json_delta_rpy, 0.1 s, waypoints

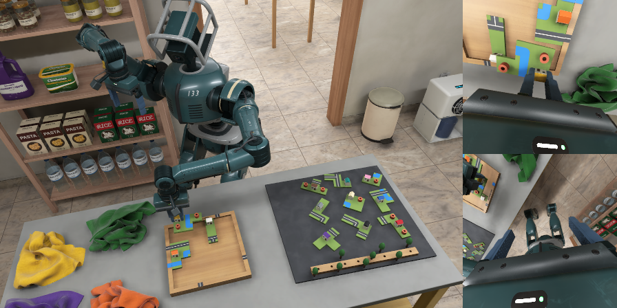R 350 -42 405, 0 0 -100, 0 -100 0, 110. L 501 205 102, -1 1 -100, 61 -79 -1, 21. Base. Camera 1008 798 1090, -60 -40 -69, -49 87 -8

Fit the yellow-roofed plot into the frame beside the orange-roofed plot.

{"right": {"position": {"x": 0.2, "y": 0.0, "z": 0.4}}, "left": {"position": {"x": 17.9, "y": -21.3, "z": -23.1}, "rotation": {"roll": -0.1, "pitch": -0.3, "yaw": 2.9}, "grip": 0.00}, "base": {"forward": -0.2, "left": 0.0, "turn_left": 0.1}}
